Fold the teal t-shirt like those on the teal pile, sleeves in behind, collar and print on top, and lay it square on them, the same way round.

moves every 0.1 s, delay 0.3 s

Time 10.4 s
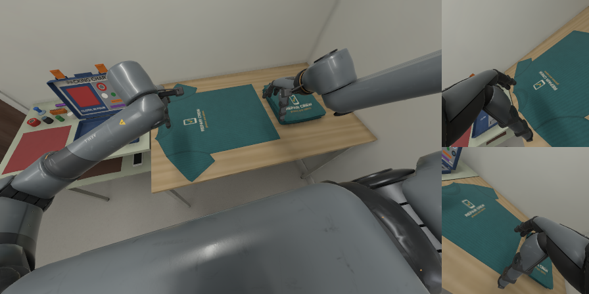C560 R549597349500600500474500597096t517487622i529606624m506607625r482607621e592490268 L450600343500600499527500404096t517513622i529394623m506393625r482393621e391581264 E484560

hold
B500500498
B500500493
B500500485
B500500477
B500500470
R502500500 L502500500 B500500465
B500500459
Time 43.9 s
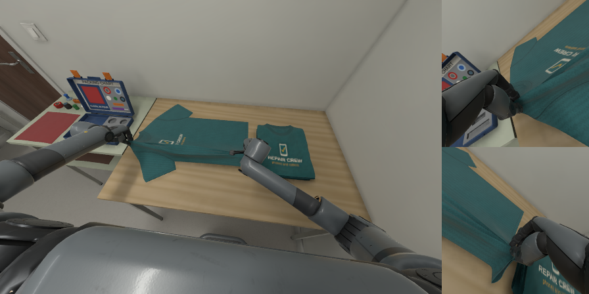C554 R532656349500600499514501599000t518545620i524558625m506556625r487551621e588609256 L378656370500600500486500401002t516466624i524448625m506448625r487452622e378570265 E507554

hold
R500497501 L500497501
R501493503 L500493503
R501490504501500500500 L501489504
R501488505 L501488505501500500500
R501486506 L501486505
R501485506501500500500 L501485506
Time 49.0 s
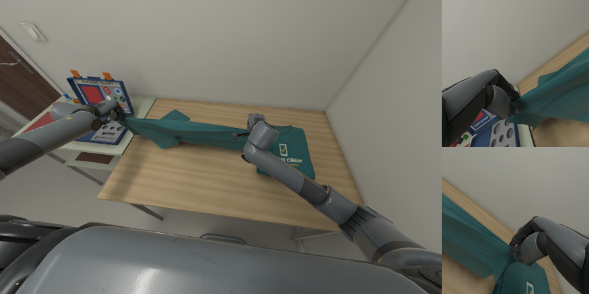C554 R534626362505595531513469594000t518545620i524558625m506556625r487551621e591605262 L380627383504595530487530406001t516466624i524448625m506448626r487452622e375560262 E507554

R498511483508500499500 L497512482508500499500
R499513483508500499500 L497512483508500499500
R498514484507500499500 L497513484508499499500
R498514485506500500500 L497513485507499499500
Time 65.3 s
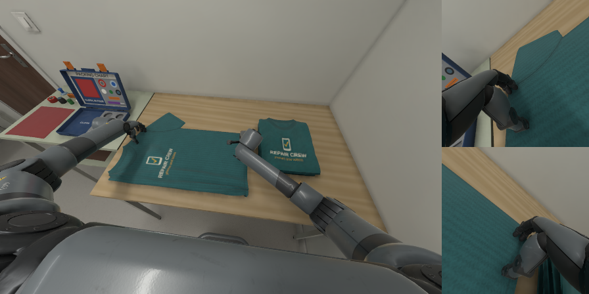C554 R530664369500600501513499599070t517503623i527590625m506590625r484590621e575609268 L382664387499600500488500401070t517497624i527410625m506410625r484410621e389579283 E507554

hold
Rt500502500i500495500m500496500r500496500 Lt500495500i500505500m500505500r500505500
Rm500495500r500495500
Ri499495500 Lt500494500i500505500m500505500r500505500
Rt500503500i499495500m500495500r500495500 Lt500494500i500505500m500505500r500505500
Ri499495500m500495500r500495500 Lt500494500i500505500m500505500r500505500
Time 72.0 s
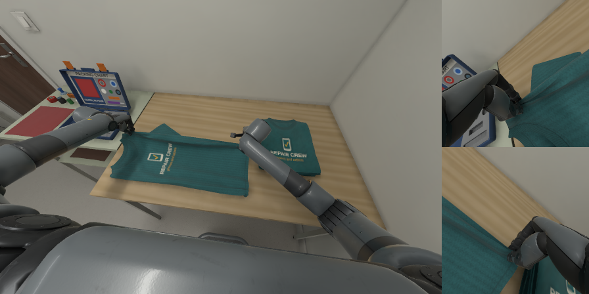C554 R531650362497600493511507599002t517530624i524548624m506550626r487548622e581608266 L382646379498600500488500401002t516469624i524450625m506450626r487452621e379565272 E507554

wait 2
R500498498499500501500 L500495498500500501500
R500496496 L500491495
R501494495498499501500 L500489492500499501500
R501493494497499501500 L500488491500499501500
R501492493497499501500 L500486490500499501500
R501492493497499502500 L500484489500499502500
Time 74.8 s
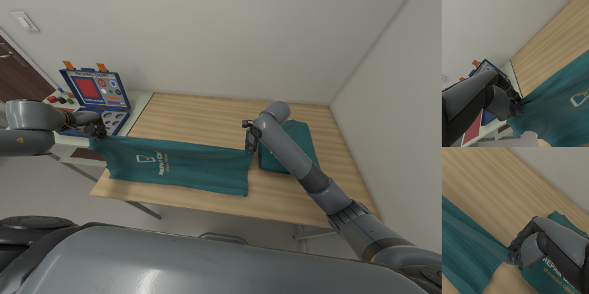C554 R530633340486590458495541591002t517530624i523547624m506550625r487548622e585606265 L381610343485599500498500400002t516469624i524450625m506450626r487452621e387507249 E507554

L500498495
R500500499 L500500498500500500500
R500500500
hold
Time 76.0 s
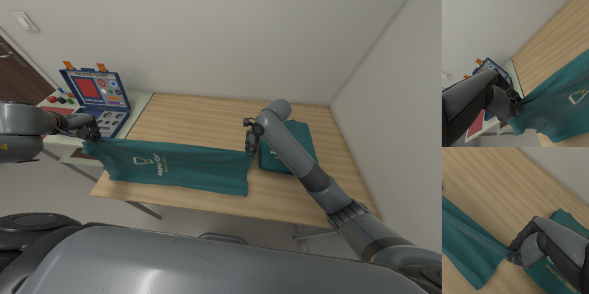C554 R530632338486587453492546588002t517530624i523547624m506550625r487548622e585606266 L381608338484599500500500400002t516469624i524450625m506450626r487452621e389503244 E507554

hold
hold
hold
hold
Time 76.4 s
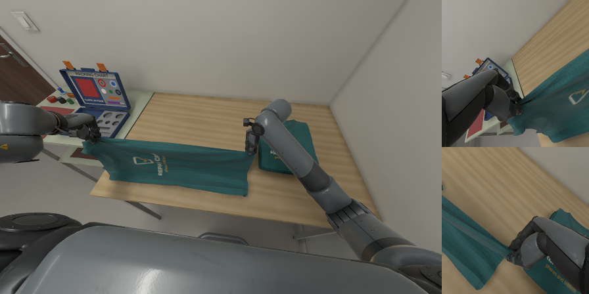C554 R530632338486587453492546588002t517530624i523547624m506550625r487548622e585606266 L381608338484599500500500400002t516469624i524450625m506450626r487452621e389503244 E507554

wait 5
R501501500 L500501502
R501502501499501499500 L500503505500501500500
R501503502498501499500 L499505507500501499500
R500503503497500500500 L499507509500501499500
R500503503497500500500 L500508510500501499500
R501504503497501499500 L500508511500502499500
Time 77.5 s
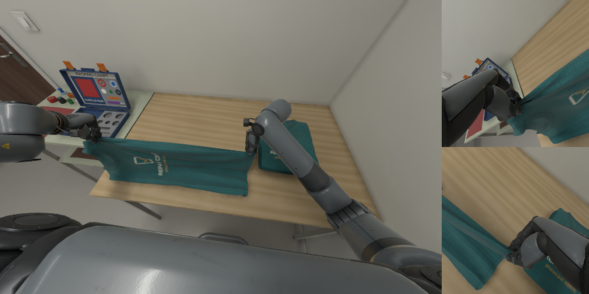C554 R530632338486587453493547588002t517530624i523547624m506550625r487548622e585606266 L381608339484599500499500400002t516469624i524450625m506450626r487452621e388504245 E507554

R501505503497501499500 L499509511499502499500
R500505504496501499500 L500510512498501499500
R500505504496501499500 L499510513497501499500
R500506504497501499500 L499511513497501499500
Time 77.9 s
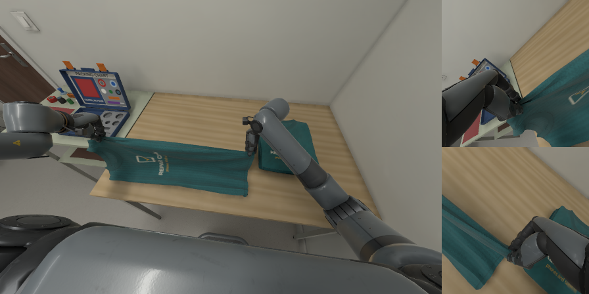C554 R530634339486585449495551586002t517530624i523547624m506550625r487548622e584606268 L381612343485599500497500400002t516469624i524450625m506450626r487452621e386507249 E507554

R500506504497501499500 L499512513498501499500
R500506504497501499500 L499512512498501499500
R500506504498502498500 L498512512497501499500
R500507505498502498500 L499512512497501499500
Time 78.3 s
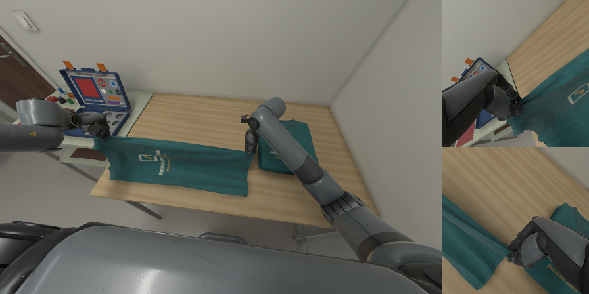C554 R530636341486582445497555583002t517530624i523547624m506550625r487548622e582605271 L381617348487599496495495400002t516469624i524450625m506450626r487452621e386510257 E507554

R500507505 L500513512497501499500
R501507505499501499500 L500513512497501499500
R501506504499501499500 L500513511497501499500
R500506504499501499500 L500513509498501499500
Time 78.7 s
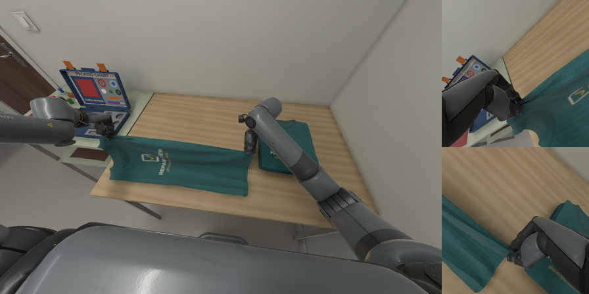C554 R530639343487580442500559581002t517530624i523547624m506550625r487548622e580604273 L380622353489599492494491401002t516469624i524450625m506450626r487452621e388512267 E507554

R500506504499501499500 L499512508498501499500
R500505504499500499500 L499511508498501499500
R500505504499500499500 L500509508498500500500e509509515
R500505503499501499500 L500508506498500500500e500511507
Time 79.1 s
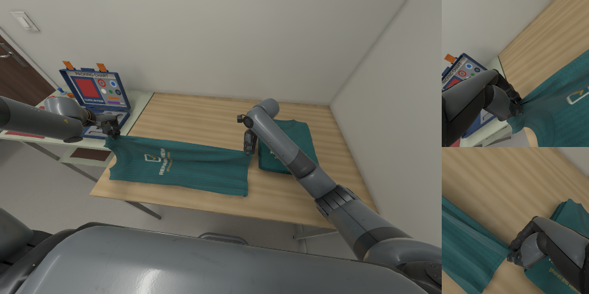C554 R530642344487580441502560580002t517530624i523547624m506550625r487548622e579603274 L380628358490599488492487401002t516469624i524450625m506451625r487452621e397512281 E507554

R500503502 L499507504e498509504
R500502501 L499506503499501499500e498508503
hold
R501501500
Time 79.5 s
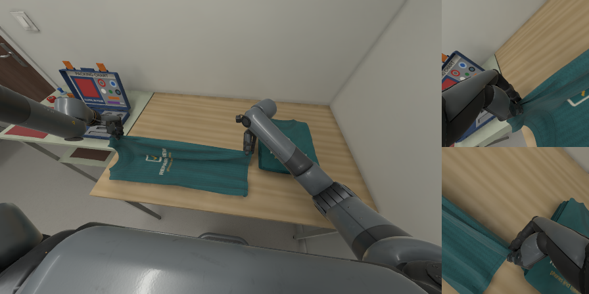C554 R530644346488579440504561579002t517530624i523547624m506550625r487548622e577603276 L380633361491598484491483402002t516469624i524450625m506451625r487452621e402516288 E507554

hold
hold
hold
hold
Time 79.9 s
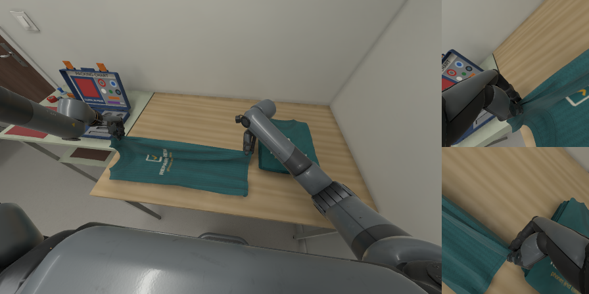C554 R530645346488579440504561579002t517530624i523547624m506550625r487548622e577603276 L380634362492598483490482402002t516469624i524450625m506451625r487452621e402518289 E507554

hold
L500500500
hold
hold
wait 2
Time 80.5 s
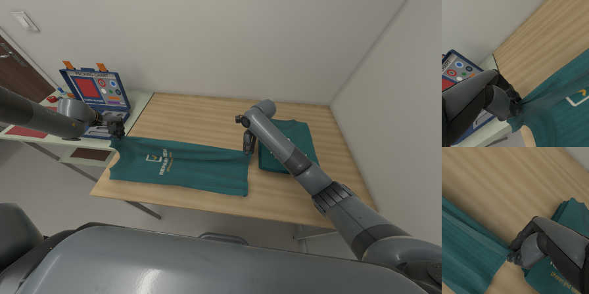C554 R530645347488579440504561579002t517530624i523547624m506550625r487548622e577603276 L380634362492598483490483402002t516469624i524450625m506451625r487452621e401518289 E507554

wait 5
R499500500 L498499498500499500500 B500500499
R499500499 B501500498
R499499498 L498500497 B502500496
R498500498 L498500496 B503500494
R497500498500499500500 L497500494 B503500492
R496500497 L495500492500499500500 B504500491
R495500496500499500500 L493500490 B504500490
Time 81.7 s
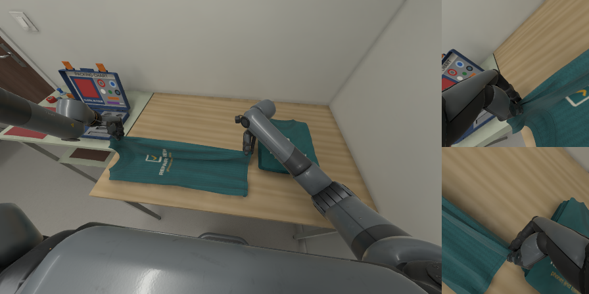C554 R530645346488579440504561579002t517530624i523547624m506550625r487548622e577603277 L380634362492598483491483402002t516469624i524450625m506451625r487452621e401518289 E507554

R492500496499498500500 L492500489500498500500 B505500490
R491500496499498500500 L491500487 B505500489
R490499497500498500500 L489500485500498500500 B506500488
R490499496500498500500 L488500485500498500500 B506500486
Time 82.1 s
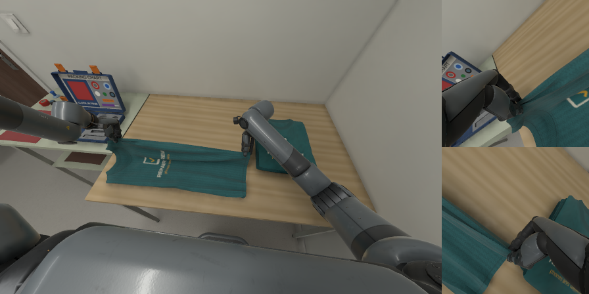C554 R528645345489579440503561579002t517530624i523547624m506550625r487548622e576603276 L377634358492598483492483402002t516469624i524450625m506451625r487452621e398517285 E507554

R490500496500497500500 L489499484500498500500 B507500486
R489500496500497500500 L488499482500497501500 B507500485
R487500495500497500500 L487500481499497500500 B507500485
R487500494500497500500 L486500480499497500500 B507500485
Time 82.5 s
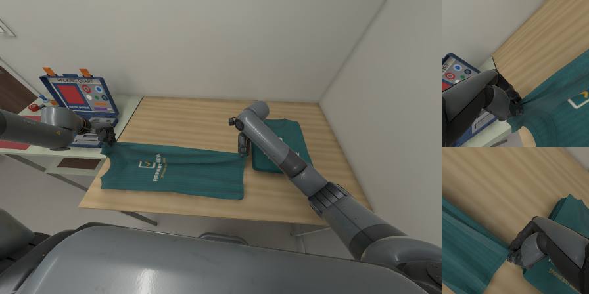C554 R523645343491579439501561579002t517530624i523547624m506550625r487548622e575604276 L373634352493598483495483402002t516469624i524450625m506451625r487452621e393517280 E507554

R487500495500497500500 L486500479500497500500 B507500485
R486500495500497500500 L486500479500497500500 B507500485
R486499494500497500500 L486500479500498500500 B507500484
R487500494500497500500 L487500479500498500500 B507500484
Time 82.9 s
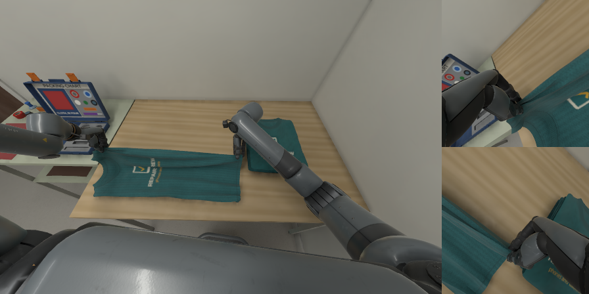C554 R518645341494579439497561579002t516530624i523547624m506550625r487548622e572604277 L367634344493598483500482402002t516469624i524450625m506451625r487452621e389515273 E507554

R488500494500497500500 L488500479500497500500 B507500484
R487500494500497500500 L488500478499497500500 B507500485
R486500494500497500500 L487500478499497500500 B507500486
R487500495500497500500 L487500479500497501500 B506500487
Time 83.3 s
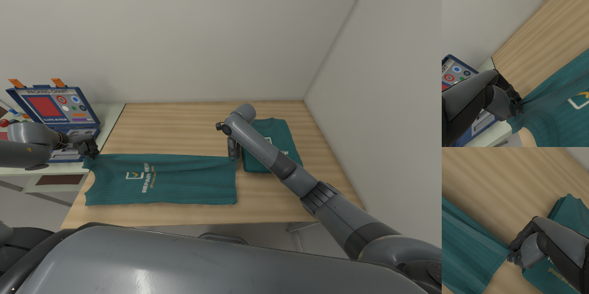C554 R512645339497579439494561579002t516530624i523547624m506550625r487548622e570604278 L361634335494598483504483402002t516469624i524450625m506451625r487452621e385515265 E507554

R488500495500497500500 L489500480500497500500 B506500487
R488499495 L491500480500497500500 B506500488
R490499496500498500500 L490500481 B505500489
R491500496499497500500 L492500484500498500500 B504500491
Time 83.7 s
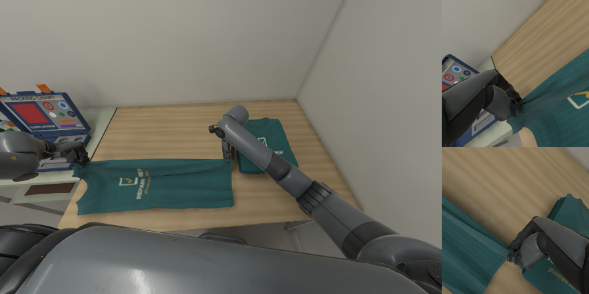C554 R506645336500579439490561579002t516530624i523547624m506550625r487548622e566604278 L355634325494598482508483402002t516469624i524450625m506451625r487452621e383515258 E507554

R491500496 L491500484499498500500 B504500491
R491500496500498500500 L493500486499498500500 B504500493
R493500497 L494500488500498500500 B503500494
R495500498500498500500 L495500490 B502500496
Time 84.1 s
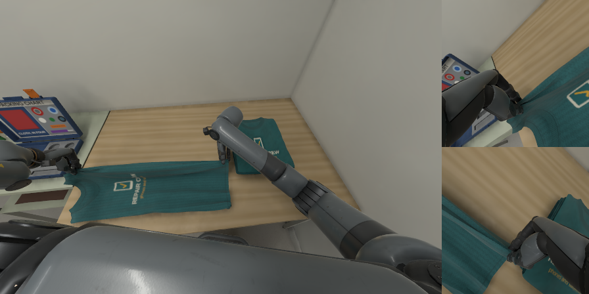C554 R501645335502579438487561578002t516530624i523547624m506550625r487548622e564604279 L351634318495598482512483402002t516469624i524450625m506451625r487452621e382514253 E507554

R496499498 L496500491500499500500 B501500497
R496499498 L497499494
R497500499 L498499496500499500500 B500500499
R498500500500499500500 L498500497
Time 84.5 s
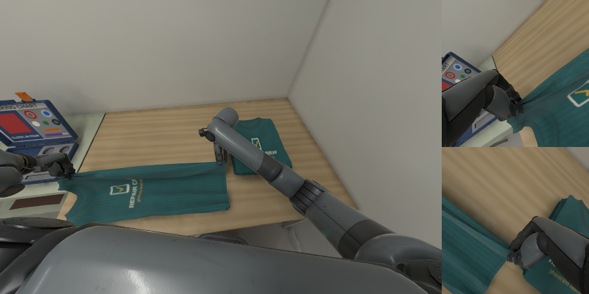C554 R498645333504579438485561577002t516530624i523547624m506550625r487548622e562604279 L349634312496598482514483403002t516469624i524450625m506451625r487452621e382513250 E507554

R498500500 L498500497
R499500500
hold
hold
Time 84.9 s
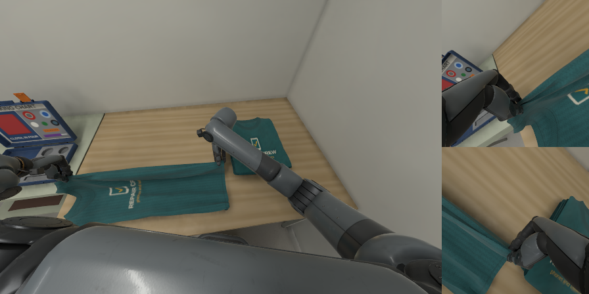C554 R496645333504579438485561577002t517530624i523547624m506550625r487548622e561604280 L348634310496598482516483403002t516469624i524450625m506451625r487452621e382513250 E507554

hold
R500500500
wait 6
Le499502496
hold
Le497504494
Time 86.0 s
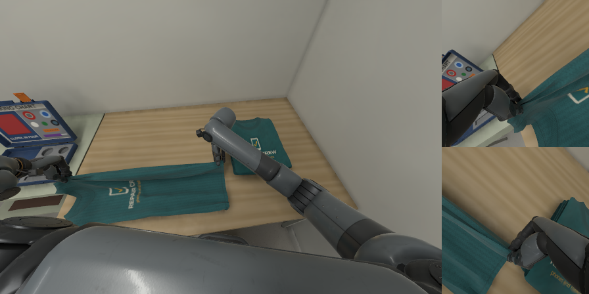C554 R496645333504579438484561577002t517530624i523547624m506550625r487548622e561604280 L347634310496598482516483403002t516469624i524450625m506451625r487452621e382513250 E507554

hold
Le498504494
R500501500 L500501500
R500502502e502497503 L500502502
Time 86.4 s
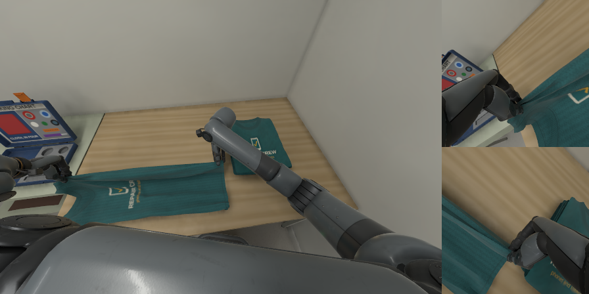C554 R496645333504579438484561577002t517530624i523547624m506550625r487548622e561604280 L347634310496598482516483403002t516469624i524450625m506451625r487452621e382514248 E507554

R499504504e503494506 L499505503499500499500
R499506505500500499500e502493507 L498507505498500499500
R499507506e501493507 L498508506497500499500
R498507507e500493507 L498509507
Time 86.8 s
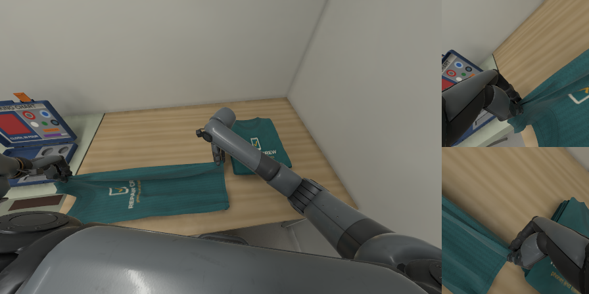C554 R496645334505579439484561577002t517530624i523547624m506550625r487548622e561604280 L347635310496598482516483403002t516469624i524450625m506451625r487452621e381515247 E507554

R498508508500501499500e499493508 L498510508498500499500
R498508509e498492508 L499510509497500499500
R498509509e498491508 L498511509497500499500
R498509510501500500500e499489509 L498512511497500499500
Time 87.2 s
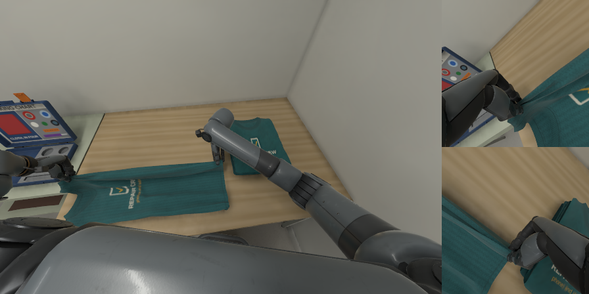C554 R495648336505579438485562577002t516530624i523547624m506550625r487548622e562601283 L347638312498598479516479403002t516469624i524450625m506451625r487452621e380518252 E507554

R498509510502500499500e499490509 L498514511497500498500
R497508511503500499500e496493507 L497514510498500498500
R497508511 L496514510499500499500
R498508511502500500500 L496514511499500499500e492530498
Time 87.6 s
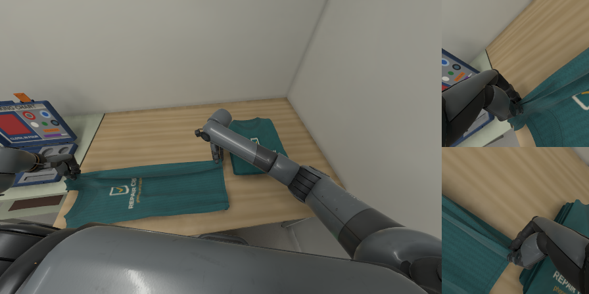C554 R494653340506579439486561578002t516530624i523547624m506550625r487548622e561597287 L346644317499597474515474404002t516469624i524450625m506451625r487452621e378524256 E507554

R498507511503500500500 L497514512499500499500
R498507511503500500500 L499514513499500499500
R498507510502500499500 L498514511
R497506510503499499500 L497512511499500499500
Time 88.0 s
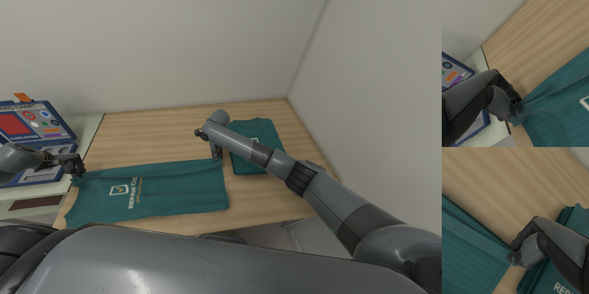C554 R493656345507581441487559580002t516530624i523547624m506550625r487548622e558594290 L344650321501596471515471405002t516469624i524450625m506451625r487452621e374537255 E507554

R498505510503499500500 L497511511
R498504509503500500500 L498510510501500499500
R499503508503500500500 L499508509502500500500
R499502507503500500500 L498506508502500500500
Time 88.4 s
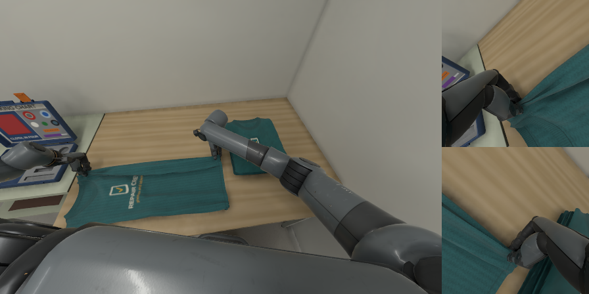C554 R492659350508583445487556582002t516530624i523547624m506550625r487548622e554593291 L343656326503595470515470406002t516469624i524450625m506451625r487452621e373548257 E507554

R499502506503500500500 L498505507502500500500
R499502505503500500500 L499505506
R500501503 L499504505501500500500
hold
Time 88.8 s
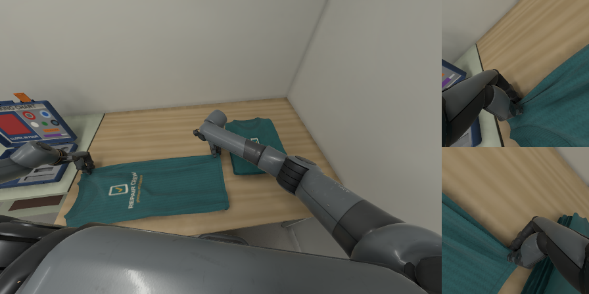C554 R492661354508585448487552584002t516530624i523547624m506550625r487548622e551592291 L343660330504596471514471405002t516469624i524450625m506451625r487452621e373554259 E507554

R500500500
hold
R500500500
hold
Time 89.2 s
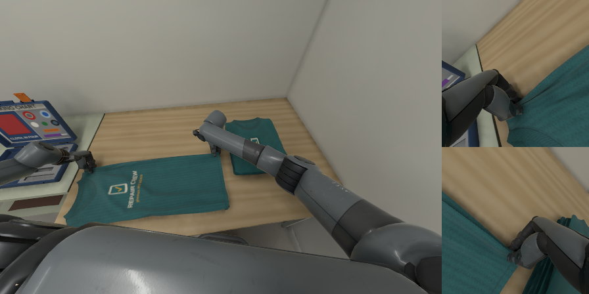C554 R491662356508587451487550586002t516530624i523547624m506550626r487548622e551591292 L342662333504596473514472405002t516469624i524450625m506451625r487452621e374557260 E507554

hold
R500500500501500500500
Rt504532487i499487494m500493495r500503500 L500500500501500500500t504468487i499515493m500507495r500496500
R500499500501500501500t502514495i501505500m500508499r499513501 L500499500t502487495i500498499m500492499r499486501
R500499500501500501500t501495499i502520501m500519499r498524501 Lt501506499i502482501m500482500r498477500
R500499500501500500500t500489500i502522501r498517500 L500499500501500500500t500512500i502479500m500479500r498482500
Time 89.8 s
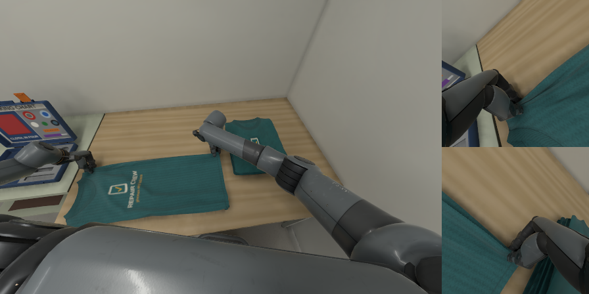C554 R491662356508587451487549586002t516530624i523547624m506550626r487548622e551592291 L342662333504596473514473405002t516469624i524450625m506451625r487452621e374557260 E507554

R500499500501500500500t500484500i502520499m500515499r499509499 Lt500516500i502480499m500482499r499490499
R500499500501500500500t499490500m500509500r499505498 L501499501t500510500i501489499m500491499r499494500
R500499500501500500500t500497500i500505499m500505500 L501499501501500500500t500503500i500497500m500497500
R500499501502500500500i500501500 L501499501
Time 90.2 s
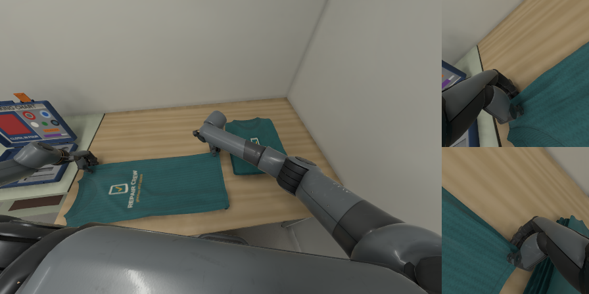C554 R491661356507588453487548587025t517526623i525566625m506567624r485569622e552592291 L342662333504597474514474405025t517474624i525433625m506432625r486432621e374557259 E507554

Rr500502500 L500499501m500501500
R500499501501500500500 L500499501501500501500t500499500
R500499501502500501500 L500499501502499501500
R499498503503500501500 L500498503502499500500
